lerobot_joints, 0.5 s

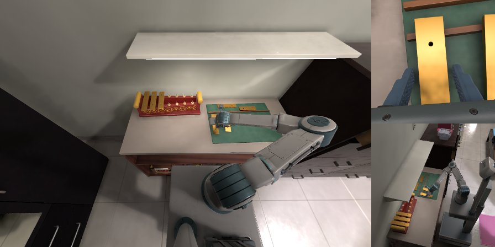R joints 67 80 66 132 49 -58 80, 514 -63 30, 48 -1 -88, 0 -100 1, 53. Torso joints 535. Base. Camera -5 150 775, 57 0 -82, 1 -100 0
{"j1.pos": 67.1, "j2.pos": 80.5, "j3.pos": 66.2, "j4.pos": 132.2, "j5.pos": 49.4, "j6.pos": -57.6, "j7.pos": 80.2, "grip.pos": 48, "t1.pos": 535.2, "forward.pos": 0.0, "left.pos": 0.0, "turn_left.pos": 0.0}

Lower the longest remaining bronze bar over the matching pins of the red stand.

{"j1.pos": 67.4, "j2.pos": 78.9, "j3.pos": 67.5, "j4.pos": 132.9, "j5.pos": 51.3, "j6.pos": -57.4, "j7.pos": 80.0, "grip.pos": 28, "t1.pos": 535.4, "forward.pos": 0.0, "left.pos": 0.0, "turn_left.pos": 0.0}
